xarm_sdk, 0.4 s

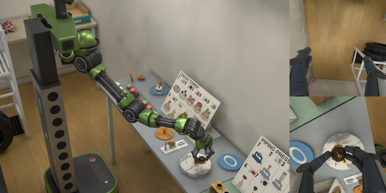R 457 -806 98, 0 1 -100, -94 33 0, 32, tips 0 -25 145, 12 25 146, -12 25 147. L 181 758 57, 0 0 -100, -100 0 0, 126, tips 0 75 145, 12 -74 147, -12 -74 147. Base. Camera -483 -1918 1444, 39 73 -55, 88 -48 -1
right.set_servo_cartesian([457.3, -806.2, 98.4, -179.9, 0.3, -109.2])
right.set_gripper_position(219)
right.move_thumb(0.0, -24.8, 144.9)
right.move_index(11.5, 24.6, 146.0)
right.move_middle(-11.5, 24.9, 146.5)
left.set_servo_cartesian([181.3, 758.4, 57.2, 179.9, -0.1, -90.0])
left.set_gripper_position(850)
left.move_thumb(0.0, 75.2, 145.4)
left.move_index(11.5, -74.1, 146.5)
left.move_middle(-11.5, -74.1, 146.5)
base.move(0.0, 0.0, 0.0)

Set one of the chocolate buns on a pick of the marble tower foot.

right.set_servo_cartesian([456.5, -809.3, 61.5, -179.8, 0.3, -109.2])
right.set_gripper_position(119)
right.move_thumb(0.0, -22.2, 144.8)
right.move_index(11.5, 23.4, 145.8)
right.move_middle(-11.5, 23.4, 146.0)
left.set_servo_cartesian([181.3, 757.9, 57.7, 179.9, -0.1, -90.0])
base.move(-0.1, 0.0, 0.0)
